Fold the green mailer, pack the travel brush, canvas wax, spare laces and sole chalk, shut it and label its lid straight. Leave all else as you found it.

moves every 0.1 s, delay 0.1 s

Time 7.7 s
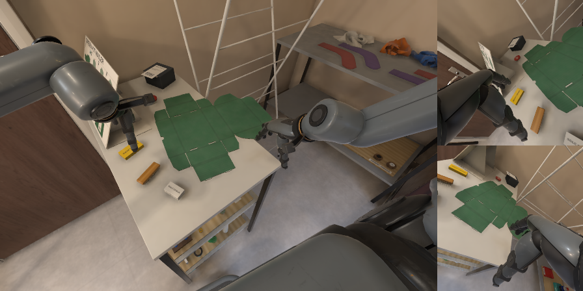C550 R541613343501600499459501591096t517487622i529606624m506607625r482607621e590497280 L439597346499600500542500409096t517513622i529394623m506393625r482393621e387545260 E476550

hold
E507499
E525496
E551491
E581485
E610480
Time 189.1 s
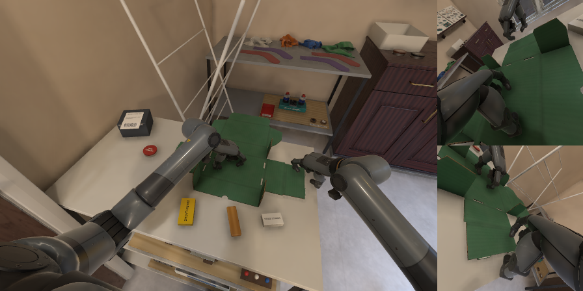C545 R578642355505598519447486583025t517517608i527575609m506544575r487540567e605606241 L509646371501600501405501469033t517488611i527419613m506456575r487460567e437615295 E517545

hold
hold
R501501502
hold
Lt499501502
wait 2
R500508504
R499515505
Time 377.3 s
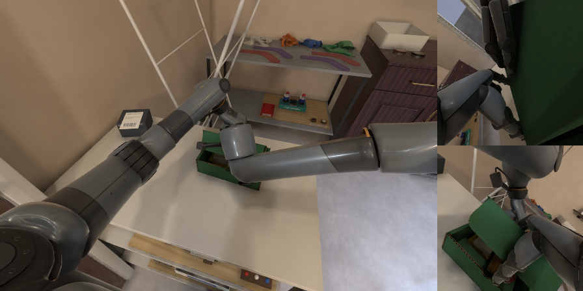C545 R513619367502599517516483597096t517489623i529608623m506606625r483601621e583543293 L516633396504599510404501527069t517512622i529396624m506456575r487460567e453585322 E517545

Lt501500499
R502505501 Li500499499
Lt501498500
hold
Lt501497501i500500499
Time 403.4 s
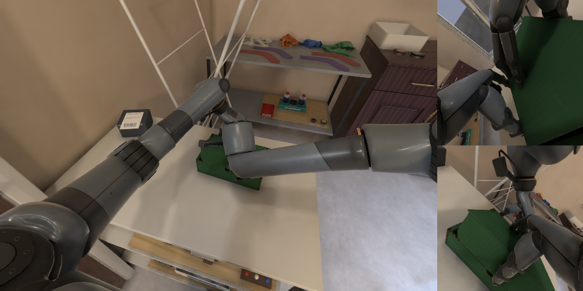C545 R513624368501600509516491598096t517488622i529606623m506607624r483601621e581544294 L516633396504599510404501527059t518507622i528405626m506456575r487460567e453585323 E517545

Li500498500
hold
Lt501500500i500499500
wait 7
Li500500501
hold
Li500501500
Li500501499
Li500499499
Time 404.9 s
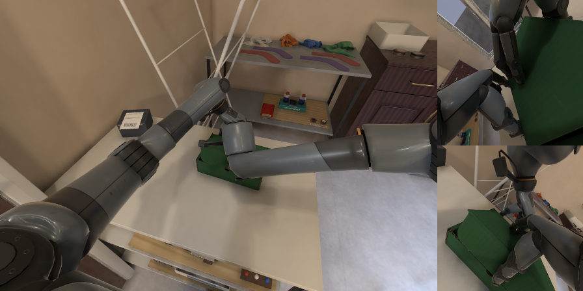C545 R513624368501600509516492598096t517488622i529607623m506607624r483601621e581544294 L516633396504599510404501527060t518507622i528404627m506456575r487460567e452585323 E517545

Li500495498
Li501492497
R503510500 Li501490497
Li501489496
Li501489496
Li501489496
Li501490496
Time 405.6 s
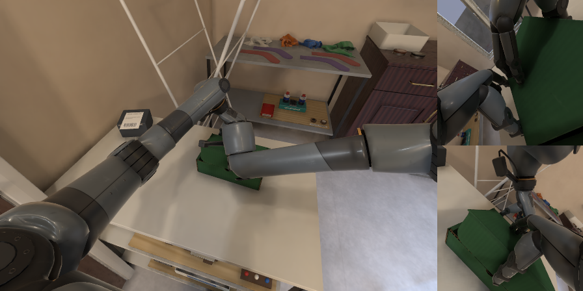C545 R513624367500600508516492598096t517488622i529607623m506607624r483601621e581544294 L516633396504599510404501527062t518507622i529399625m506456575r487460567e453585323 E517545

Li501491496
hold
Li501493497
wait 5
Li500496498
hold
Li500497499
hold
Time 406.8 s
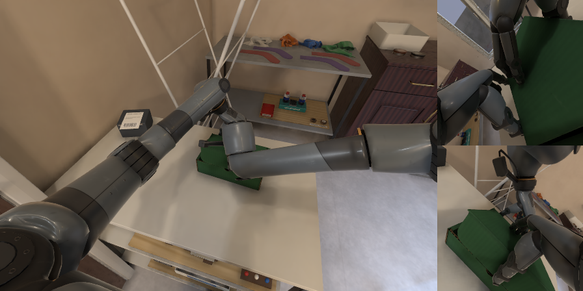C545 R513624367500600508516492598096t517488622i529607623m506607624r483601621e581544294 L516633396504599510404501527065t518507622i529394623m506456575r487460567e453585323 E517545

hold
Li500498499
Li500499500
Li500499500
Li500501500
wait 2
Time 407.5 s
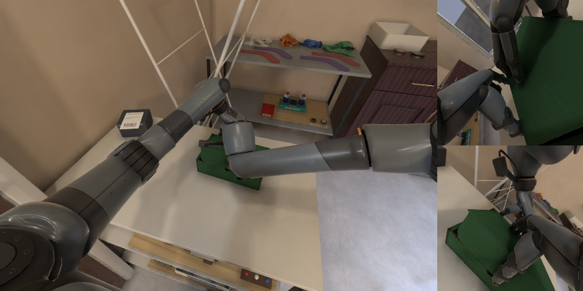C545 R513624367500600508516492598096t517488622i529607623m506607624r483601621e581544294 L516633396504599510404501527064t518507622i529395623m506456575r487460567e453585323 E517545

hold
Li500499500
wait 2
Li500501500
hold
Li500501500
Li500501500
Li500502500
Li500503501
Li500504501
Li500505501
Li500506501
Li500505501
Li500505502
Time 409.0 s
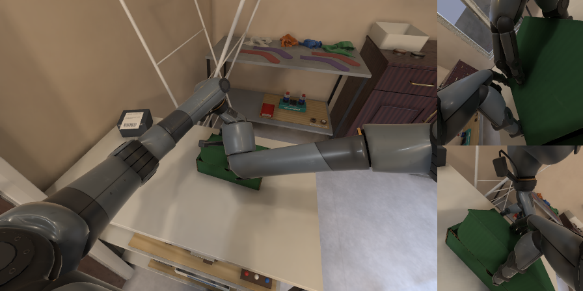C545 R513624367500600508516492598096t517488622i529607623m506607624r483601621e581544294 L516633396504599510404501527061t518507622i528401625m506456575r487460567e453585323 E517545

Li500506502
hold
Li500505501
hold
R503510501 Li500502500
R504510503497500499500
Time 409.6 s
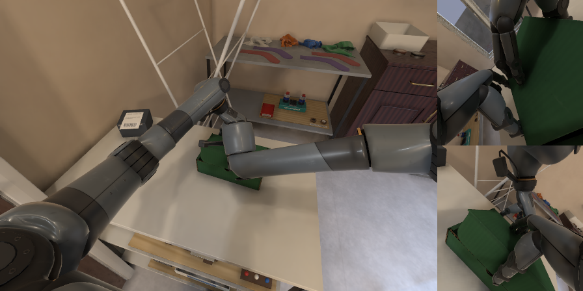C545 R513624368500600508516492598096t517488622i529607623m506607624r483601621e581544294 L516633396504599510404501527059t518507622i528407626m506456575r487460567e453585323 E517545

R505511505498500499500
R505512505 Li500499500
R505512504497501500500
R504514503
hold
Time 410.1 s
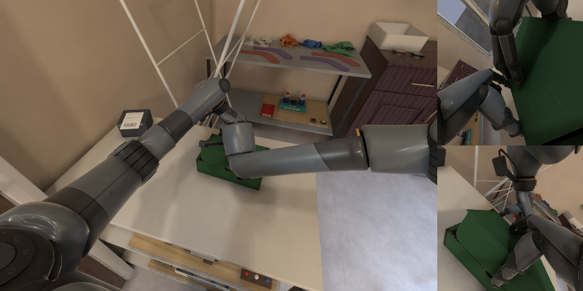C545 R513624369501600510516490598096t517485621i529606623m506606625r483601621e581545295 L516633396504599510404501527059t518507622i528406626m506456575r487460567e453585323 E517545

hold
R504514503
Li500499500
hold
hold
Li500499500
hold
Li500499499
Li500499499
Li500498499
hold
hold
hold
Li500498500
hold
Li500499500
hold
hold
hold
hold
hold
hold
hold
Lt502501500
hold
hold
Li500498499
hold
hold
Li500498500
Li500499500
hold
hold
hold
hold
Li500499500
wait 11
R504510502
R505506502498500499500
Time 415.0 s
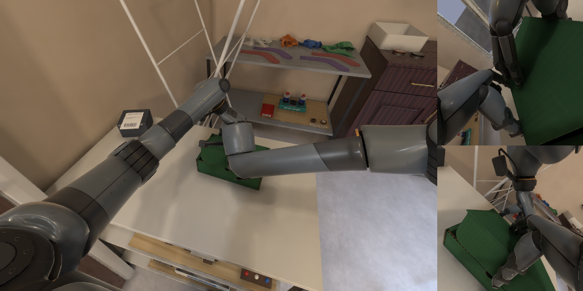C545 R513624369501600509516491598096t517485621i529606623m506606625r483601621e581545295 L516633396504599510404501527059t518507622i528405626m506456575r487460567e453585323 E517545

R505505503499500499500
R505504504 L500502501
hold
hold
hold
Lt501500500
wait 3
Lt500500501
hold
hold
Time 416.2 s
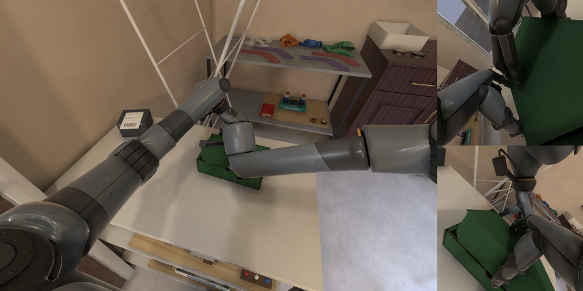C545 R514624368501600510515490598096t517486621i529605623m506605625r483601621e581545294 L516633396504599510404501527061t518509623i528405626m506456575r487460567e453585323 E517545

Lt500500499
hold
Lt501500499
Lt501500500
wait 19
Lt502500500
hold
hold
Li500501500
hold
Lt501500500
hold
hold
hold
hold
hold
hold
hold
hold
hold
hold
R504507503498500500500 Lt500500501
R504510504497500500500 Li500501500
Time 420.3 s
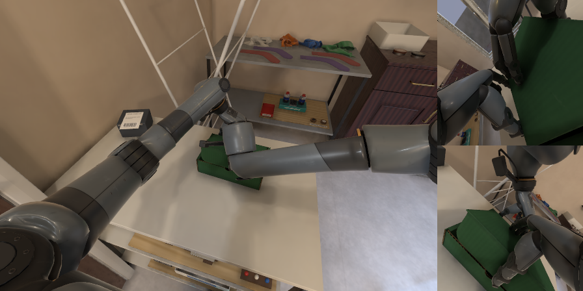C545 R514624368501600510515490598096t517486621i529605623m506605625r483601621e581545294 L516633396504599510404501527059t518508622i528406626m506456575r487460567e453585323 E517545

R503511502496500500500
R503512500495500501500 Lt501499500
R502512498494501501500e497499501 Li500501501
R501513496e497499501 L499502500
R501513497494500500500e498503501
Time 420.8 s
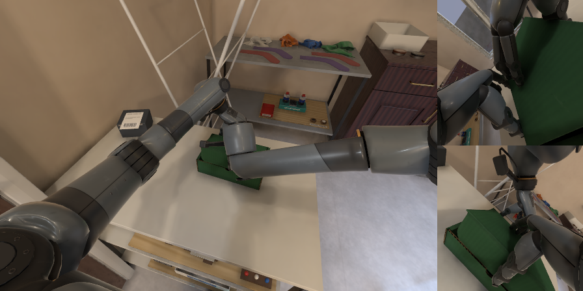C545 R513624368501600509516491598096t517488622i529608623m506608624r483601621e581544294 L516632396504599510404501526060t517508622i528406626m506456575r487460567e453585323 E517545

Rt500507502 Li500501500
Rt500508502i499493503 L499503501i500500499
Rt500509502i499492503 Li500499500
Rt499510502i499491503m500494501 Lt501500500i500498500
Rt499513503i499487504m500490501r500497500
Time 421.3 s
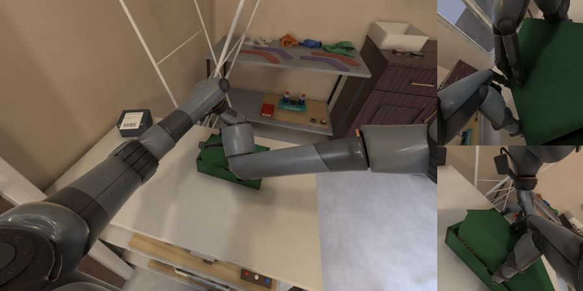C545 R513625368501600509516491598096t518490623i529609622m506609624r483602621e581545295 L515633396504599510404501526060t517508623i528405626m506456575r487460567e452585323 E517545

Rt499514503i499487504m500489501r500496500
Rt500516503i499485504m500488501r500495500
Rt500517503 Li500499499
Rt500518503i499484504m500488502
Li500498499
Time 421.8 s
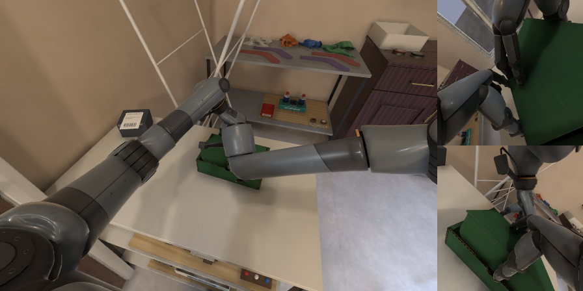C545 R513625368501600510516490598096t517494624i529608623m506608623r483599621e581545295 L515633396504599510404501526060t517508623i528405626m506456575r487460567e452585323 E517545

Rt500518503i499483505m500488502
Rt500519503i499482505m500487502 L501502500
Rt500520503
R502512500t500521503i499481505 Li500498500
Lt502501500
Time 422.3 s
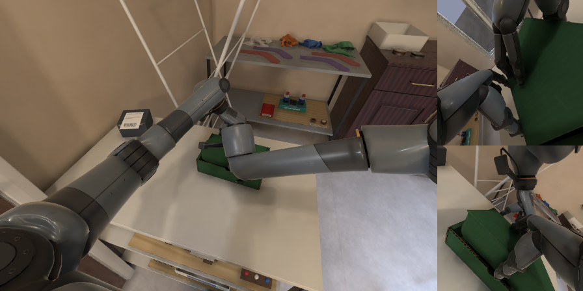C545 R513625368501600510516490598096t517496624i529608623m506608623r483599621e581545295 L516633396504599510404501526060t517508623i528404626m506456575r487460567e453585323 E517545

Rt500523503i498480505m500486502 Li500499500
hold
Rt501525502i498478505m500485502
Rt501526502i498478505
hold
Rt501524501i498477505m500484502
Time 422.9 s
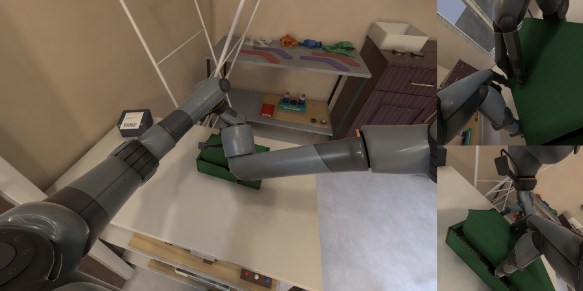C545 R513624367501599510516490598090t517502625i529608623m506608623r483599621e581545295 L516633396504599510404501526061t518509622i528405626m506456575r487460567e453585323 E517545

Rt501524501i498476505
Rt501525501i498475505 Li500498500
hold
Rt501526500i498474505m500483501
Rt502527500i498474505 L500503501i500498499
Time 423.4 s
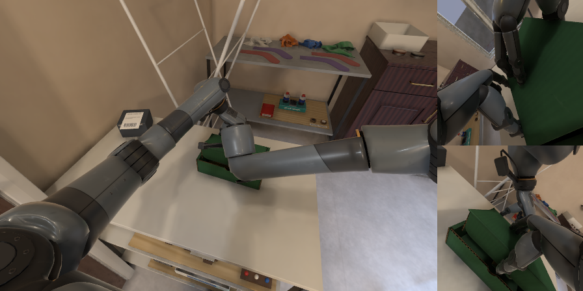C545 R513624367501599510516489598087t516504626i529607623m506607624r483599621e581545295 L516633396504599510404501526062t518509622i528404626m506456575r487460567e453585323 E517545

Rt502528500i498473505 Li500497499
L499503501
hold
Li500496499
hold
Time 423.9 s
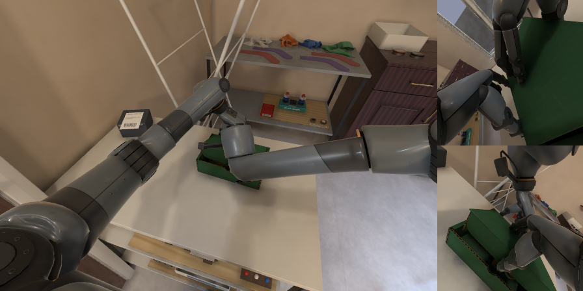C545 R513624367501599511516489598081t516508626i529606623m506606623r483597621e581545295 L515633396504599510403501526061t517508623i528403626m506456575r487460567e453585323 E517545

hold
hold
Ri498473505r500494501
hold
hold
hold
hold
Lt501500500
hold
L501503500
hold
hold
hold
hold
hold
hold
hold
hold
hold
hold
hold
hold
hold
Lt502500500
hold
hold
hold
hold
hold
hold
hold
hold
hold
hold
hold
hold
hold
hold
hold
Lt503501500
hold
hold
Li500496499
hold
hold
hold
hold
hold
Lt502500500
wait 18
Lt501501500
hold
hold
hold
hold
hold
hold
hold
Lt502500500
hold
hold
hold
Li500496499
hold
hold
hold
hold
R503515502t501512500i499487503m500492501r500498500
R502515502t500499500i500499500m500499500r500500501 Li500496498
R502514501i500501500m500501500r500501500
hold
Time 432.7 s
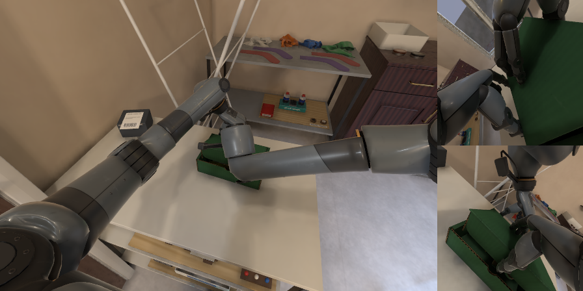C545 R513624367501599510516490598089t517503625i529609622m506607622r483598621e581545295 L515633396504599510404501526061t518508622i528403625m506456575r487460567e453585323 E517545

R502513501
R502512501i500497501 Li500498500
Rt499500500i500499500m500500501r500504501 Li500499501
R501511500t500492499i500497501m500499502r500505501
R501511499t500488497i500496502m500498503r500506501 Lt502500500i500501500
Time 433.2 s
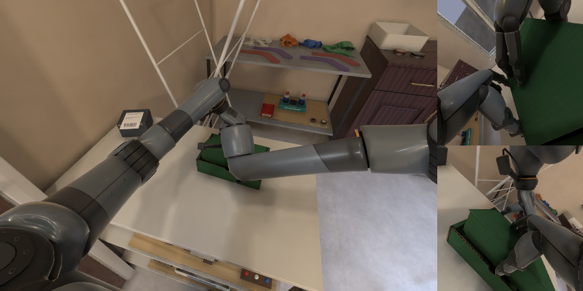C545 R513625367501600509516491598096t517498625i530611621m506611622r482604621e581545295 L516632396504599510404501526063t518508622i528401625m506456575r487460567e453585323 E517545

Rt500487496i499494502m500495503r499506500
Rt500490497i499493503m500494503 Li500501500
Rt500494498m500494502r500501499 Li500499500
Rt500500501i500500501r500498500
Ri500501499m500495501
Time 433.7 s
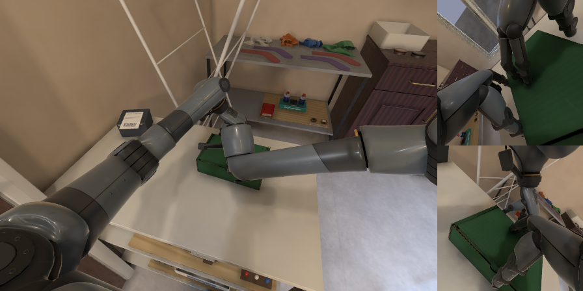C545 R513626366501600506515494599096t517484621i529604624m506609625r482608621e581545294 L516633396504599510404501527062t518508622i528401625m506456575r487460567e452585322 E517545

Rt500503501i500502499 Li500501500
Rm500494501 Lt501500500
hold
Ri500504498m500494501
Ri501505498m500494501 Lt500499500
Li500501500
Ri501506498m500493501
R501504498i500504499 Li500501500
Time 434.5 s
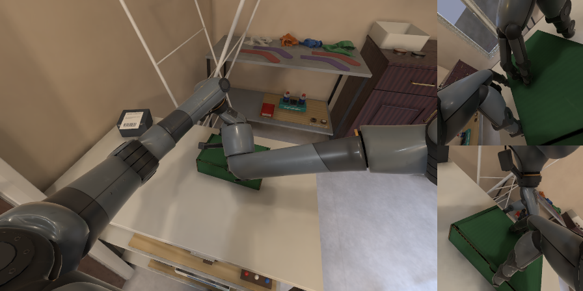C545 R513626366501600506515494599096t517487622i529605624m506608625r482607621e581545294 L516633395504599510404501527060t518507622i528403625m506456575r487460567e452585322 E517545

Ri500502499 Li500501500
Ri500499500 Li500502500
Li500502501
hold
Li500502501
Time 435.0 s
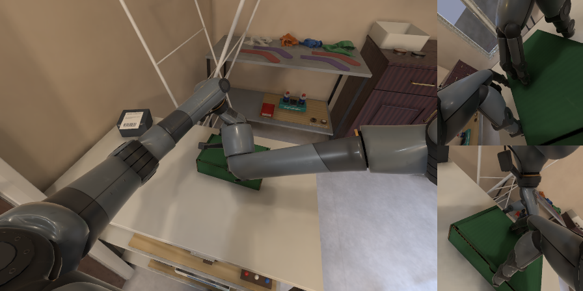C545 R513626366501600506515494599096t517487622i529606623m506608624r482607621e581545294 L516633395504599510404501527060t518507622i528404626m506456575r487460567e452585322 E517545

Rm500493501
Lt499500500
Li500500499
hold
Lt500504500i500498500
Lt500505499i500499500
Lt500505499i500499500
Rm500493502
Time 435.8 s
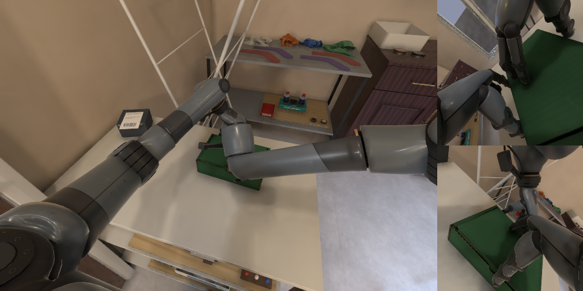C545 R513626366501600506515494599096t517487622i529606623m506607624r482607621e581545294 L516633395504599510404501527063t517511622i528405626m506456575r487460567e452586322 E517545

hold
Lt500501500
hold
hold
hold
hold
hold
hold
hold
Li500501500
Rm500494501
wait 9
Li500501500
hold
hold
Li500501501
hold
hold
Li500500499
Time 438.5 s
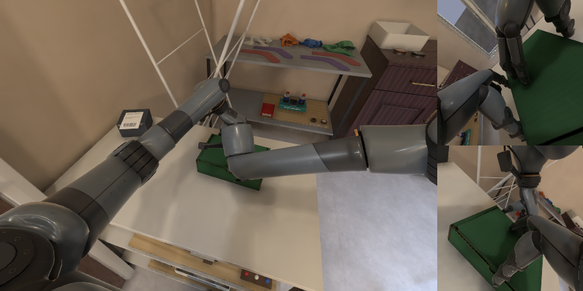C545 R513626366501600506515494599096t517487622i529606623m506607625r482607621e581545294 L516633395504599510404501527065t517513622i528407627m506456575r487460567e452586322 E517545

Li500499499
Li500497499
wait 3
Rm500494500
hold
hold
Rm500494501 Li501493499
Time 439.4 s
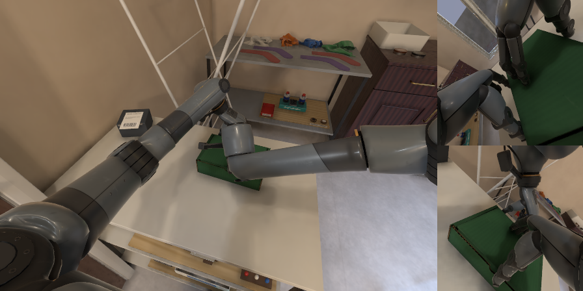C545 R513626366501600505515494599096t517487622i529606623m506607624r482607621e581545294 L516633395504599510404501527066t517513622i528405626m506456575r487460567e452586322 E517545

Rm500494502 Li501491498
Li501492498
hold
hold
L500500501
Li500499499
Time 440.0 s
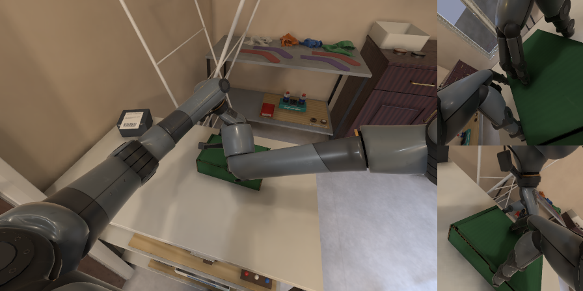C545 R513626366501600506515494599096t517487622i529606623m506607624r482607621e581545294 L516633395504599510404501527070t517513622i529395624m506456575r487460567e452585322 E517545

Rm500494502 Li500499500
hold
L500500500
hold
hold
hold
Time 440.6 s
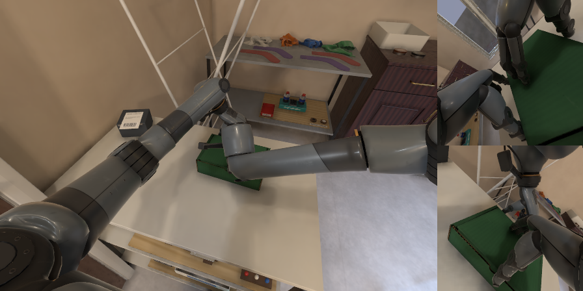C545 R513626366501600506515494599096t517487622i529606623m506607625r482607621e581545294 L516633395504599510404501527071t517513622i529394624m506456575r487460567e452585322 E517545

Rm500494501
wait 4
R500505498
R498508497500500500500
R496510494503500500500m500495501
R496510492504500499500
R496508492504500499500
R497508493503500500500 L499500500
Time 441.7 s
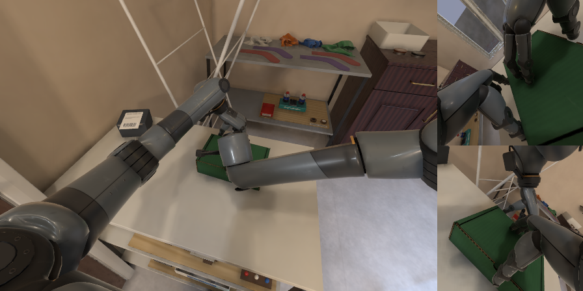C545 R512628365503599513516487598096t517487622i529606623m506609624r482607621e580547294 L516633395504599510404501527071t517513622i529394624m506456575r487460567e452585322 E517545

R498509495501499501500m500492501
hold
R500504498m500491502
R501494498498500500500
R503483497m500490502e506483497
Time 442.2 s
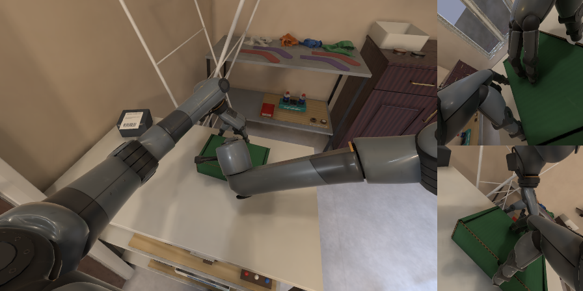C545 R511628363503599516515484597096t517487622i529606623m506604625r482607621e581548294 L515633395504599510404501527071t517513622i529394624m506456575r487460567e452585322 E517545

R508474497m500497500 L500500500
R513472496m500505499 L501499499
R521477495m500507499
R528482495 L501500500
R532484494e525485483
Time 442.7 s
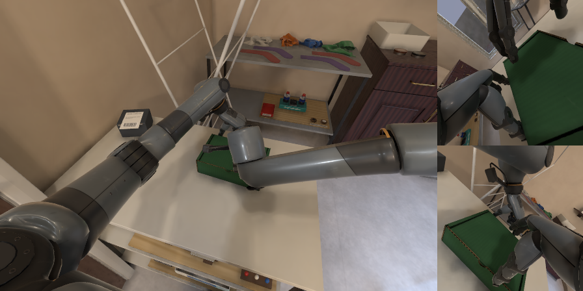C545 R520616361502599515515484598096t517487622i529606623m506606625r482607621e590539289 L516633395504599510404501527071t517513622i529394624m506456575r487460567e452585322 E517545

R531485494e524486482
R519491495e513492489
hold
hold
hold
